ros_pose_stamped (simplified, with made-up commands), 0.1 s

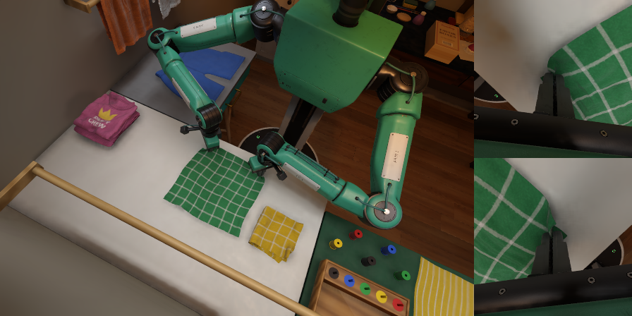R 444 -225 793, 0 1 -100, -59 -81 -1, 2. L 414 6 793, -1 0 -100, 82 -58 -1, 2. Base. Camera 866 102 1664, -45 -21 -87, -56 83 9
right_pose: {position: {x: 0.4443, y: -0.2253, z: 0.7932}, orientation: {x: -0.951, y: 0.310, z: -0.001, w: 0.003}}
right_gripper: {position: 0.0021}
left_pose: {position: {x: 0.4144, y: 0.0057, z: 0.7932}, orientation: {x: -0.888, y: -0.460, z: 0.005, w: 0.002}}
left_gripper: {position: 0.0018}
base: {forward: 0.0000, left: 0.0000, turn_left: 0.000}

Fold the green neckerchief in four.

right_pose: {position: {x: 0.4455, y: -0.2249, z: 0.7943}, orientation: {x: -0.949, y: 0.314, z: -0.004, w: -0.002}}
right_gripper: {position: 0.0037}
left_pose: {position: {x: 0.4170, y: 0.0063, z: 0.7945}, orientation: {x: -0.888, y: -0.460, z: 0.004, w: 0.002}}
left_gripper: {position: 0.0030}
